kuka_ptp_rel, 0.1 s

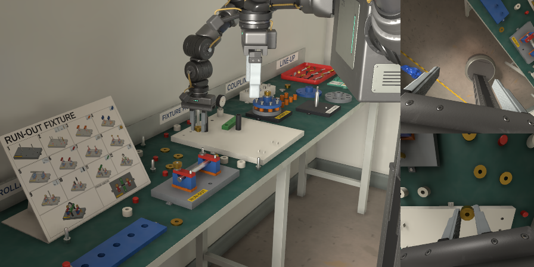R joints 87 40 -123 85 -54 0 -114, 532 -368 75, 1 0 -100, 94 -34 0, 27. L joints 145 47 -124 128 -76 33 164, 400 330 442, 0 0 -100, 0 -100 0, 110. Torso joints 886. Base. Camera 487 1482 781, 2 -93 -37, -100 -2 0

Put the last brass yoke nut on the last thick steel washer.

R: PTP_REL {A1 0.51, A2 -1.31, A3 -0.12, A4 1.55, A5 -0.46, A6 -0.76, A7 -1.24}
R: GRIP(1.4)
